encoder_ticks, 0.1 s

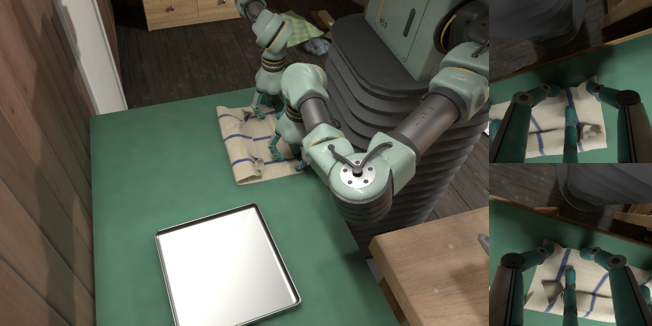R joints 70 28 -88 125 -146 112 159, 360 -72 17, 0 3 -100, 17 99 3, 42, tips 0 -37 148, 22 13 147, -21 12 147. L joints 71 33 -90 129 -145 109 166, 353 104 17, 1 -4 -100, -27 96 -4, 42, tips 0 36 147, 22 -13 147, -21 -13 147. Torso joints 375. Base. Camera 613 714 753, -14 -63 -76, -98 22 0
2847,2362,1045,3466,390,3325,3857,42,0,-37,148,22,13,147,-21,12,147,2861,2425,1020,3513,404,3287,3937,42,0,36,147,22,-13,147,-21,-13,147,375,0,0,2048

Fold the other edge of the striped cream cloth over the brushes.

2840,2350,1048,3454,386,3318,3859,24,0,-34,147,17,10,147,-16,9,147,2855,2413,1024,3501,400,3280,3939,24,0,35,147,18,-10,147,-16,-10,147,374,0,0,2048
